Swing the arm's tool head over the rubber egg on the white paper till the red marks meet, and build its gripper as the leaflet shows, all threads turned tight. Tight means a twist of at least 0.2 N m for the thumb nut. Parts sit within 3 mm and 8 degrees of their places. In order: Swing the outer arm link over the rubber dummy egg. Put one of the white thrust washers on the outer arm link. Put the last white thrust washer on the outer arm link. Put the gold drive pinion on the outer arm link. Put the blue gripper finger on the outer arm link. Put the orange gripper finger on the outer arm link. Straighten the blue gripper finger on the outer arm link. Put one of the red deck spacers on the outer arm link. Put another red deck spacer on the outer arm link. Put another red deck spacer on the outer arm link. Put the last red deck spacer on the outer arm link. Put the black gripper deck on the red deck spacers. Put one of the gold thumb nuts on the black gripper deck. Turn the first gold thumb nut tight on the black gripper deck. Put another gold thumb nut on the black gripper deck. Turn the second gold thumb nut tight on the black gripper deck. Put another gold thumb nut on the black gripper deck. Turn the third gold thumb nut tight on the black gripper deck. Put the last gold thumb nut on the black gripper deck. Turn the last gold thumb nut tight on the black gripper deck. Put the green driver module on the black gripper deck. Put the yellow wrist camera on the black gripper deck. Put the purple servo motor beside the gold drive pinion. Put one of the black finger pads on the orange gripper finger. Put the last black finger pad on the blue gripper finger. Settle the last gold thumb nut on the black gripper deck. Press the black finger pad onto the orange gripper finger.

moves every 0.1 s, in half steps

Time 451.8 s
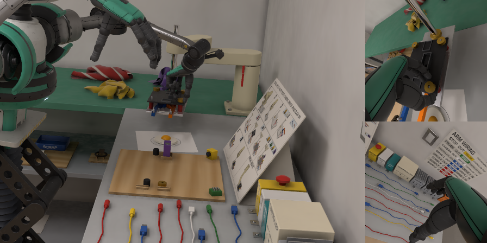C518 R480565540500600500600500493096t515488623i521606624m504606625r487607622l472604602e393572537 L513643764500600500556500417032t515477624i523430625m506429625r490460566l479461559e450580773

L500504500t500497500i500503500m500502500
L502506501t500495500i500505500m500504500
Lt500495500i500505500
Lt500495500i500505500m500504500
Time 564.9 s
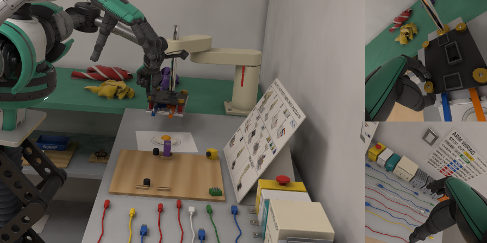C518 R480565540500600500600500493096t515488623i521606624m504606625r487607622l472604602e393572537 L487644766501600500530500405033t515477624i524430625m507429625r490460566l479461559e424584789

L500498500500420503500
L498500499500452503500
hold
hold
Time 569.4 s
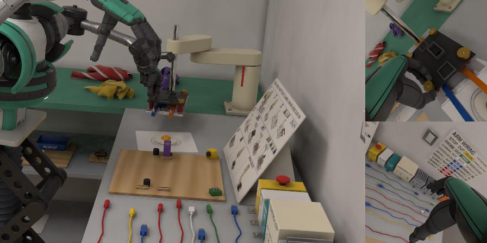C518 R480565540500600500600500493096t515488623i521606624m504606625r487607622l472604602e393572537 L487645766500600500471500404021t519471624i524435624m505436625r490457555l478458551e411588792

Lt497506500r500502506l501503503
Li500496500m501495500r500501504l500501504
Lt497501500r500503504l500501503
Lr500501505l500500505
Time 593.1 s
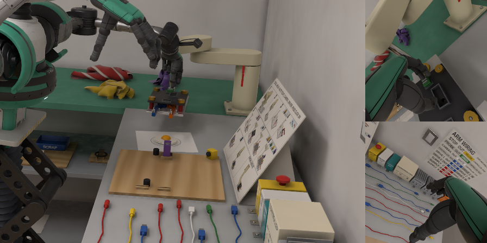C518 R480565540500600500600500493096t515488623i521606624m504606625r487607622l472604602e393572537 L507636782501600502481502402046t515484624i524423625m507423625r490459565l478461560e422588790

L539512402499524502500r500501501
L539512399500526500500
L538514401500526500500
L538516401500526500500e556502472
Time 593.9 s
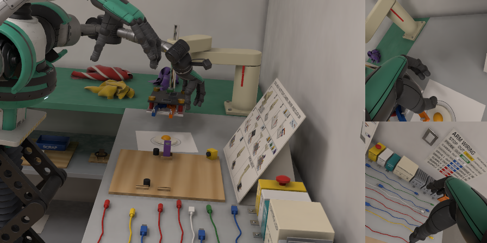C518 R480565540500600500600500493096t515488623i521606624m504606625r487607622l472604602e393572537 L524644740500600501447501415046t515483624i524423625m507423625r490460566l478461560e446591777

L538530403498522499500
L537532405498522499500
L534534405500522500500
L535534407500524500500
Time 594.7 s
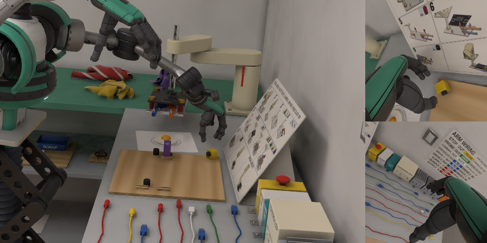C518 R480565540500600500600500493096t515488623i521606624m504606625r487607622l472604602e393572537 L539658703500600500424499435046t515483624i524423625m507423625r490460566l478461560e465598754

L508528481498504499500
L501514496
hold
hold
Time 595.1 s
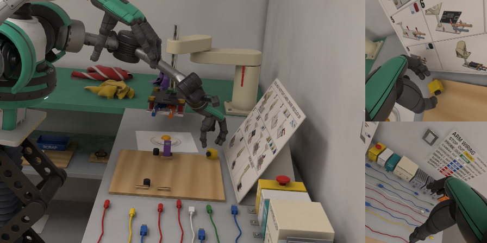C518 R480565540500600500600500493096t515488623i521606624m504606625r487607622l472604602e393572537 L539661702500600499424499435046t515483624i524423625m507423625r490460566l478461560e466600751

hold
L502516501501500498500
L502532501
L499538502
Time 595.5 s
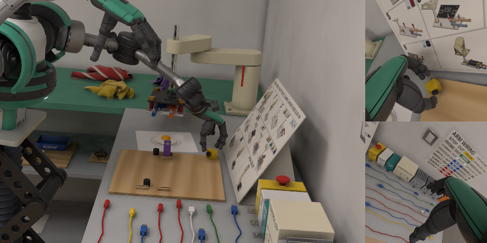C518 R480565540500600500600500493096t515488623i521606624m504606625r487607622l472604602e393572537 L540665702500600500424500435046t515483624i524423625m507423625r490460566l478461560e466601751

L499532502
L500520500
hold
hold
Lt500498500i500503500m500502500
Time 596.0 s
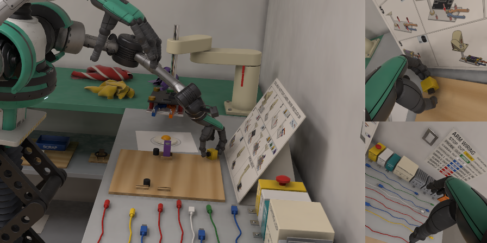C518 R480565540500600500600500493096t515488623i521606624m504606625r487607622l472604602e393572537 L540669702500600500424500435046t515483624i524423625m507423625r490460566l478461560e466603750

Lt500496500i500505500m500504500
Li500505500
Lt500496500i500505500m500504500
Lt500497500i500505500m500504500
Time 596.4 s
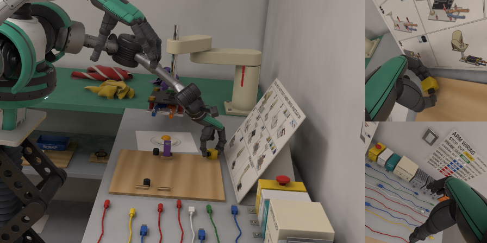C518 R480565540500600500600500493096t515488623i521606624m504606625r487607622l472604602e393572537 L540669702500600500424500435036t516479624i524429625m507428625r490460566l478461560e466603750

Lt500497500i500505500m500504500
Lt499497500i500505500m500504500
Lt499497500i500505500m500504500
Lt500496500i500505500m500504500
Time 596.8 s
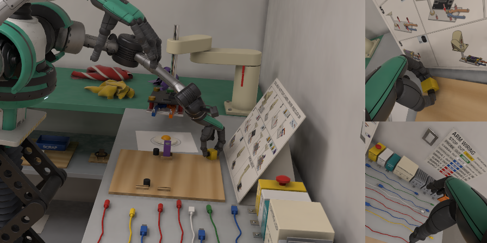C518 R480565540500600500600500493096t515488623i521606624m504606625r487607622l472604602e393572537 L540669702500600500424500435029t515477624i524434626m507432625r490460566l478461560e466603750

Lt500501500i500500499m500504500
Lt501496499i500503499m499501500
Lt501487497i499507498m499504498r500499498l501500498
Lt502478494i498511497m499507497r500500497
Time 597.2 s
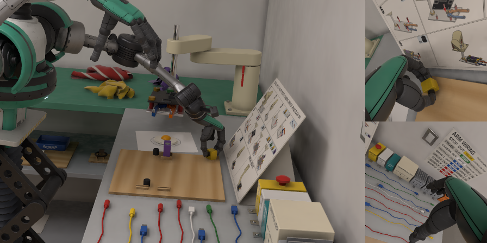C518 R480565540500600500600500493096t515488623i521606624m504606625r487607622l472604602e393572537 L540669702500600500424500435027t515476624i524435625m506434625r490460565l479461559e466603750

Lt502476494i498512497m500509497l501500497
Lm500509497r500500497
L499496502t502478494r500500497l500500498
L498478506501498498500i498513496m499510496l500500498
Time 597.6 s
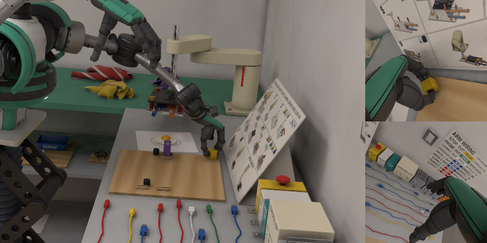C518 R480565540500600500600500493096t515488623i521606624m504606625r487607622l472604602e393572537 L539668702500600500424500435026t515475624i524435626m506434625r490460561l479461556e465603750

L492458512503494500500r500500497l500500498
L479448534502486501500
L463450558500476500500i499513496r500500497l500499498
L455450574500470500500
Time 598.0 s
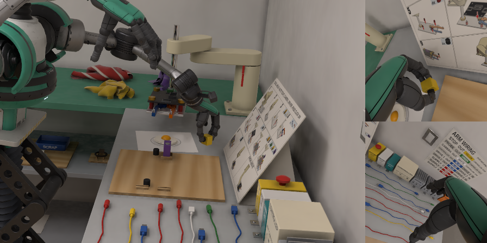C518 R480565540500600500600500493096t515488623i521606624m504606625r487607622l472604602e393572537 L534658711501600501433501426026t515475624i524435626m506434625r491460558l479460554e463599756

L452448580502468501500
L451448582500468503500r499499499l500499498
L451450582500466503500
L448454585502466501500
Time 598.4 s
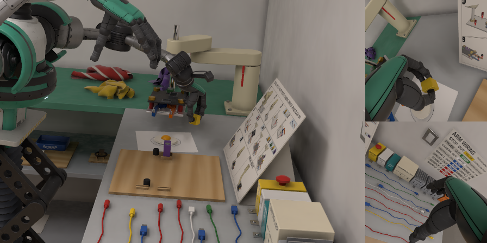C518 R480565540500600500600500493096t515488623i521606624m504606625r487607622l472604602e393572537 L523647728500600501452501412026t515475624i524435626m506434625r490459557l478459552e455595768

L447460586503466503500r500499499l500499499
L446462588502466501500
L446466588502466501500
L444470589502466501500r500498499
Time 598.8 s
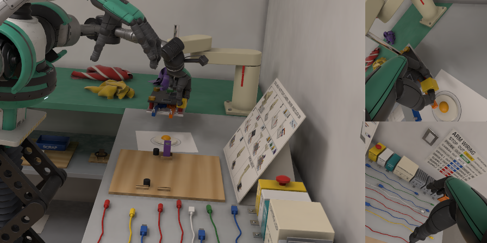C518 R480565540500600500600500493096t515488623i521606624m504606625r487607622l472604602e393572537 L512640746500600502474502403026t515475624i524435626m506434625r490458556l478458551e445592778

L446476588502466504500
L450480583500468503500
L456486573502472501500
L470502551502482501500
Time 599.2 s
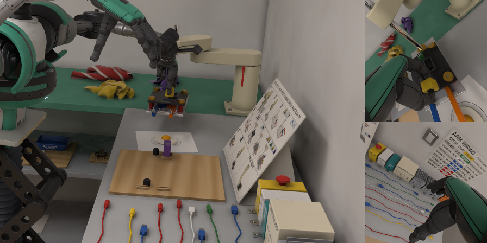C518 R480565540500600500600500493096t515488623i521606624m504606625r487607622l472604602e393572537 L502636763499600502495502400026t515475624i524435626m506434625r490457556l478458551e433590785

L484516528502490501500
L494514510
hold
L500500500
hold
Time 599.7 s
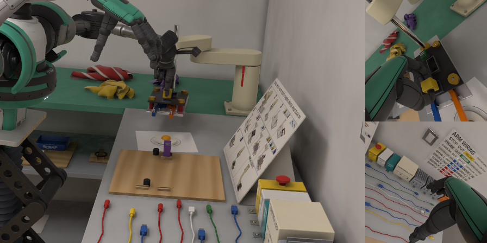C518 R480565540500600500600500493096t515488623i521606624m504606625r487607622l472604602e393572537 L500639765498600502498502400026t515475624i524435626m506434625r490457556l478458551e431590786

hold
L498502499504502495500
L498504499505502491500
L498506499506502490500
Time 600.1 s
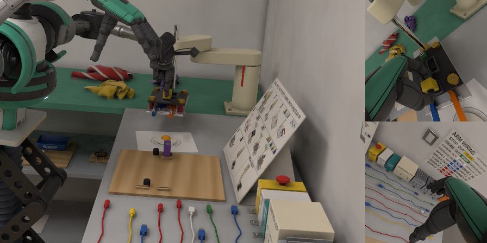C518 R480565540500600500600500493096t515488623i521606624m504606625r487607622l472604602e393572537 L500639765503600505497505400026t515475624i524435626m506434625r490457556l478458551e430590787

L498506499508502488500
L498506499508502488500
L498504499506502490500
L500504500
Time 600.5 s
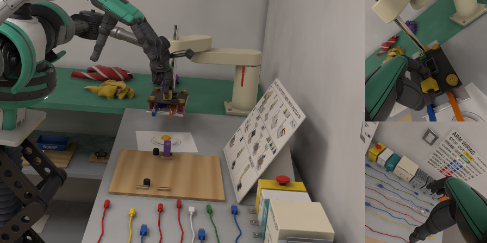C518 R480565540500600500600500493096t515488623i521606624m504606625r487607622l472604602e393572537 L501641765510599510496511401026t515475624i524435626m506434625r490457556l478458551e428591787

L500504500
L500506500t501479494
hold
L499504502501500498500
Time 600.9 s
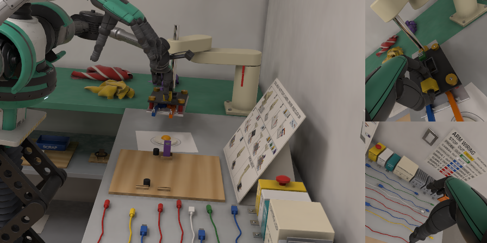C518 R480565540500600500600500493096t515488623i521606624m504606625r487607622l472604602e393572537 L501642765510599510496511401026t514475624i524435625m506434625r490457556l478458551e428591787

L500504500
L500500500500500500500
hold
hold
hold
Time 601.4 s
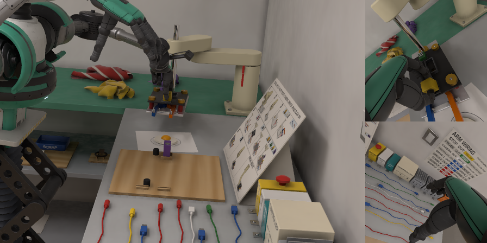C518 R480565540500600500600500493096t515488623i521606624m504606625r487607622l472604602e393572537 L501642765511599510496511401025t514475624i524435625m506434625r490457556l478458551e428591787

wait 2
L497500497
L494500495
L492500493
L494500495499500502500
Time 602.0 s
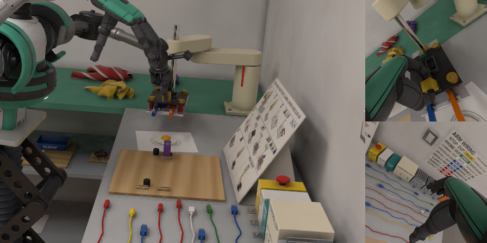C518 R480565540500600500600500493096t515488623i521606624m504606625r487607622l472604602e393572537 L500642764511599511497511401026t514475624i524435625m506434625r490457556l478458551e428591787

L497500497495500506500
L500500500491500511500
L502500501490500512500
L502502501488502511500
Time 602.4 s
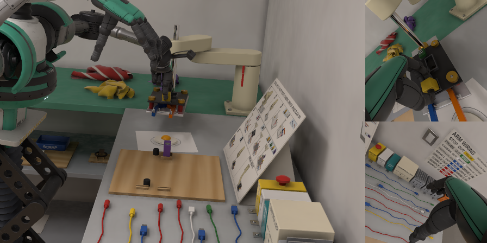C518 R480565540500600500600500493096t515488623i521606624m504606625r487607622l472604602e393572537 L500642764504600505496505400026t515475624i524435625m506434625r490457556l478458551e428591787

L503502500491502508500
L503502500
hold
hold
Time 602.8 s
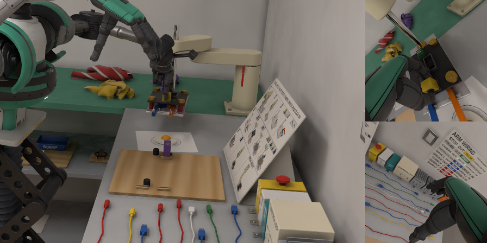C518 R480565540500600500600500493096t515488623i521606624m504606625r487607622l472604602e393572537 L500642765502600502496502400026t515475624i524435625m506434625r490457556l478458551e428590787

L498502499
L498504499
L498508499
L500510497
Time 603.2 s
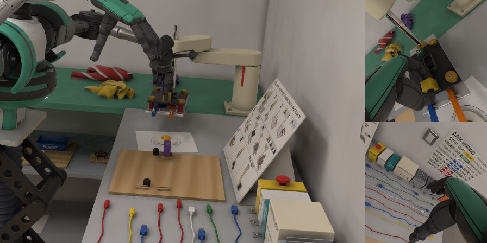C518 R480565540500600500600500493096t515488623i521606624m504606625r487607622l472604602e393572537 L500643765502600502496502400025t515475624i524435625m506434625r490457556l478458551e428590787

L500514497
L498516499
L500500500500500500500i497514496m501510497
hold
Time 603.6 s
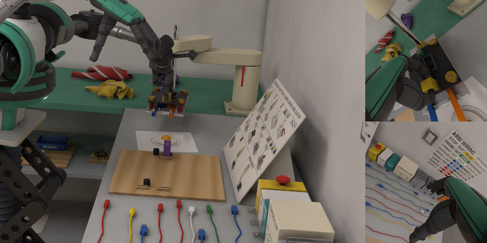C518 R480565540500600500600500493096t515488623i521606624m504606625r487607622l472604602e393572537 L500642765503600502496502400026t514475624i523435626m507434625r490457556l478458551e428591787

hold
hold
hold
hold
L500502497t501481495i499512496m499508497
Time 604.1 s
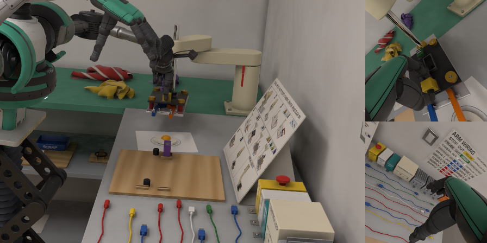C518 R480565540500600500600500493096t515488623i521606624m504606625r487607622l472604602e393572537 L500642765503600502496502400025t514475624i523435626m507434625r490457556l478458551e428591787

L498502496500500503500t500491498i499506499m500504499
Lt500501500i499500500m501500500
L498502499i500499500m500499500
L498502499t500502500i500499500m500499500
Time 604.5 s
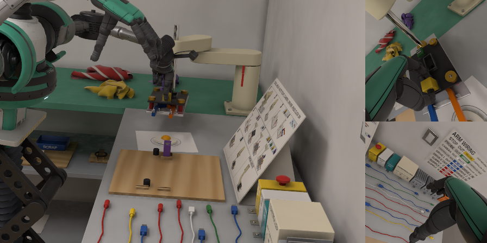C518 R480565540500600500600500493096t515488623i521606624m504606625r487607622l472604602e393572537 L500643765502600502496502400029t514476624i523432626m508432625r490457556l478458551e429591787

Lt500502500i500498500m500498500
Lt500504500i500497500m500497500
Lt500504500i500493499m499495500r500502504l501502503
Lt500502500i500495499l500501503
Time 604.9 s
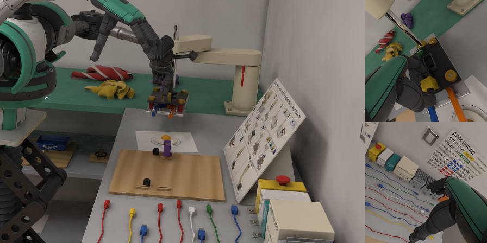C518 R480565540500600500600500493096t515488623i521606624m504606625r487607622l472604602e393572537 L500643764501600502496502400037t514480624i523428626m507427625r490458558l478459552e429591787

Lm499498500r500502507l501502505
Lt501499500i501501500m499501500r500501508l501502507
L500484500m500501500r500501506
L500464500r500500502
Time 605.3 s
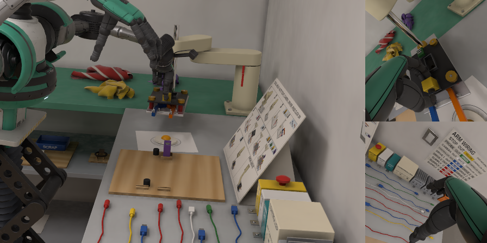C518 R480565540500600500600500493096t515488623i521606624m504606625r487607622l472604602e393572537 L500641764502600502496502400037t515479624i524427625m506427625r490460566l479461559e429591787

L500454497r500500501l500500501
L501454493500498500500
L502470483500490500500e519472493
L504488474498482499500e529454488
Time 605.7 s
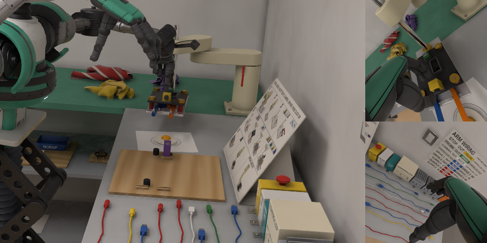C518 R480564540500600500600500493096t515488623i521606624m504606625r487607622l472604602e393572537 L500633762502600502501502400037t515479624i524427625m507427625r490460566l479461560e430587786

L503496469500476500500e537450482
Re500500500 L503502460499468502500e546452471
Re500502500 L502504452500464500500e551456465
L502506452500464500500e554466459
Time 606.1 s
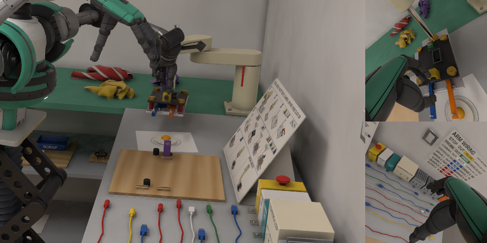C518 R480565540500600500600500493096t515488623i521606624m504606625r487607622l472604602e393572537 L501634753502600502524501403037t515479624i524427625m507427625r490460566l479461560e440577781

L503504450500464500500e547472461
L502504449499464502500e548476457
L502508449499464502500e541478459
L503508447500464500500e541480456
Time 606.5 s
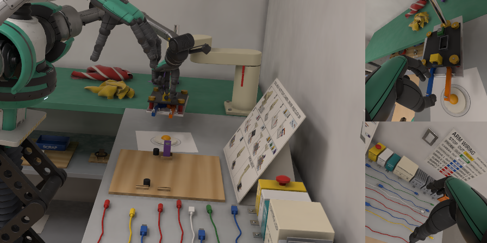C518 R480565540500600500600500493096t515488623i521606624m504606625r487607622l472604602e393572537 L501635742501600502549501413037t515479624i524427625m507427625r490460566l479461560e450572772

L502510449500464500500e538484456
L502510449497464500500e534486458
L502514449497464500500e528490461
L502516449498464499500e530496459
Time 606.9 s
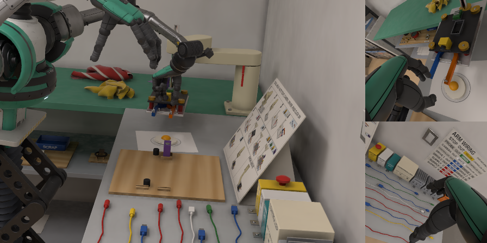C518 R480565540500600500600500493096t515488623i521606624m504606625r487607622l472604602e393572537 L502638731501600502570501429037t515479624i524427625m507427625r490460566l479461560e457569763

L503516447498464499500e528502461
L504518446497464500500
L504522446499464502500
L503522444499464502500
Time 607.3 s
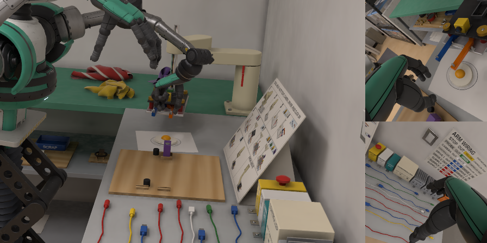C518 R480565540500600500600500493096t515488623i521606624m504606625r487607622l472604602e393572537 L503642719500600502587501450037t515479624i524427625m507427625r490460566l479461560e463571755

L502524446497464500500
L502526446498464499500
L502526446498464499500
L503526444498464499500
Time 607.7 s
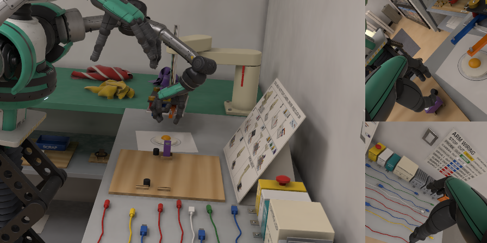C518 R480565540500600500600500493096t515488623i521606624m504606625r487607622l472604602e393572537 L503647707500600501597501475037t515479624i524427625m507427625r490460566l479461560e467575748

L503526447497464500500
L502526457497468500500
L500526469498474499500
L500528479498486499500
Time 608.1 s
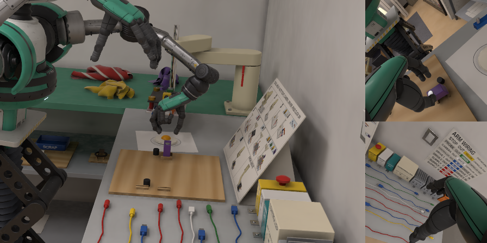C518 R480565540500600500600500493096t515488623i521606624m504606625r487607622l472604602e393572537 L504653699499600500600501497037t515479624i524427625m507427625r490460566l479461560e470579744

L499526486
L500516494
L501504498500500500500
hold
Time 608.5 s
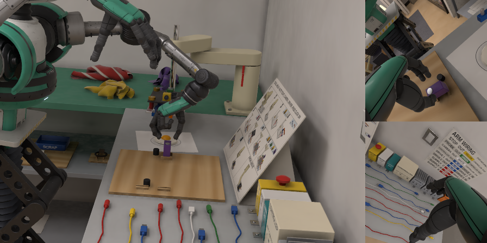C518 R480565540500600500600500493096t515488623i521606624m504606625r487607622l472604602e393572537 L504656697499600500600501497037t515479624i524427625m507427625r490460566l479461560e470582743

hold
L500516500500498497500
L503532500
L503538500
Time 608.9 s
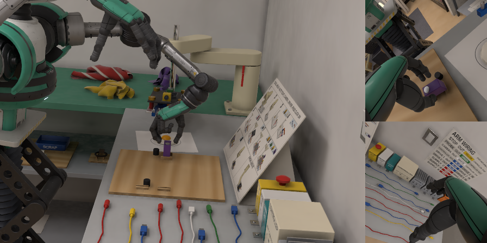C518 R480565540500600500600500493096t515488623i521606624m504606625r487607622l472604602e393572537 L504660697500600500600500498037t515479624i524427625m507427625r490460566l479461560e470583742

L501532498
L500518500
hold
hold
Lt500498500i500503500m500503500
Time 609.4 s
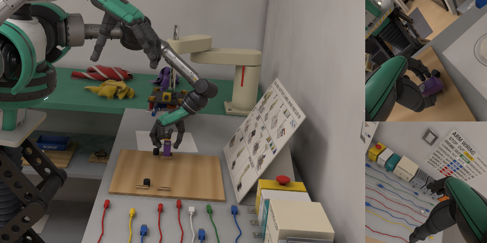C518 R480565540500600500600500493096t515488623i521606624m504606625r487607622l472604602e393572537 L505664697500600500600500498037t515479624i524427625m507427625r490460566l479461560e471585741

Lt500496500i500505500m500505500
L500500500m500505500
Lt500496500i500505500m500505500
Lt500497500i500505500m500505500
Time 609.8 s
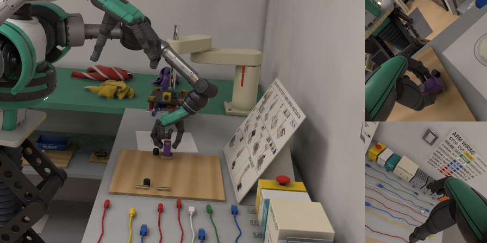C518 R480565540500600500600500493096t515488623i521606624m504606625r487607622l472604602e393572537 L505664697500600500600500498028t515475624i524433625m507433625r490460566l479461560e471585741

Lt500497500i500505500m500505500
Lt500497500i500505500m500505500
Lt500496500i500505500m500505500
Lt500501500i500505500m500506500
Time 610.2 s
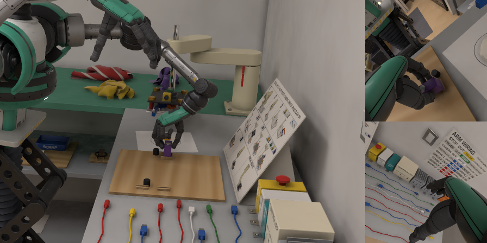C518 R480565540500600500600500493096t515488623i521606624m504606625r487607622l472604602e393572537 L505664697500600500600500498020t515473624i524438626m507438626r490460566l479461560e471585741

Lt500495499i499503499m500503499r500500499l500500499
Lt501483495i498507497m499506496r500500497l500500498
Lt503471490i498510496m499510494l501500497
Lt503471489i498512495m499511494r500500497
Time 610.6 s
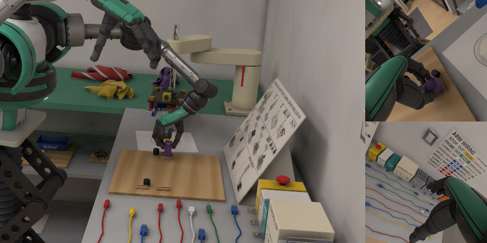C518 R480565540500600500600500493096t515488623i521606624m504606625r487607622l472604602e393572537 L505664697500600500600500498017t515471624i524439625m506439625r490460564l479461558e471585741

Li498514495m499513494r500500497l501499497
Lt503473490r500500497
Lr500500497l500500498
Lr500500497l500500498
